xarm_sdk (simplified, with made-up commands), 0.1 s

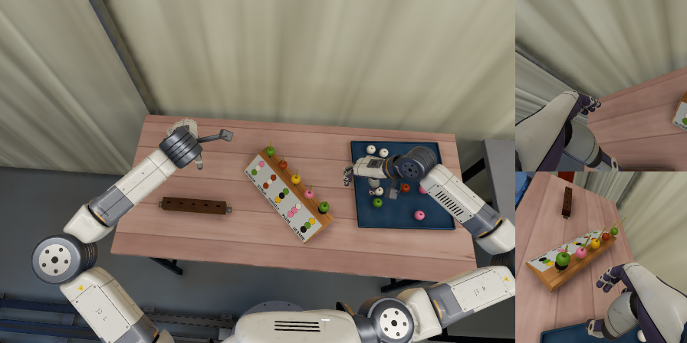R 431 -357 162, -14 4 -99, 75 66 -8, 54, tips 15 12 125, 24 82 126, 6 82 125, -10 40 66, -22 39 59. L 615 91 306, 0 0 -100, -100 0 0, 96, tips 15 12 123, 21 -106 124, 4 -106 125, -13 -107 122, -28 -104 102. Base. Camera 128 25 1151, 40 -9 -91, -25 -97 -2
right.set_servo_cartesian([431.2, -357.2, 161.6, -175.2, -7.0, 130.5])
right.set_gripper_position(480)
right.move_thumb(14.7, 12.4, 124.8)
right.move_index(24.2, 81.7, 125.6)
right.move_middle(6.2, 81.6, 125.4)
right.move_ring(-10.3, 40.2, 65.7)
right.move_little(-21.8, 39.4, 59.1)
left.set_servo_cartesian([615.3, 91.2, 305.9, -180.0, 0.0, -90.0])
left.set_gripper_position(850)
left.move_thumb(15.0, 12.0, 123.1)
left.move_index(21.1, -105.6, 124.2)
left.move_middle(4.0, -106.2, 125.3)
left.move_ring(-12.6, -106.9, 121.5)
left.move_little(-28.2, -104.4, 102.2)
base.move(0.0, 0.0, 0.0)

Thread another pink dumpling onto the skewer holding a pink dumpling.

right.set_servo_cartesian([432.6, -407.3, 143.6, -175.2, -7.0, 128.0])
right.set_gripper_position(482)
right.move_thumb(14.7, 12.8, 124.8)
right.move_index(24.2, 81.8, 125.6)
right.move_middle(6.1, 81.6, 125.3)
right.move_ring(-10.3, 40.2, 65.8)
right.move_little(-21.5, 39.3, 58.4)
left.set_servo_cartesian([615.3, 91.1, 305.9, -180.0, 0.0, -90.0])
base.move(0.0, 0.1, 0.0)
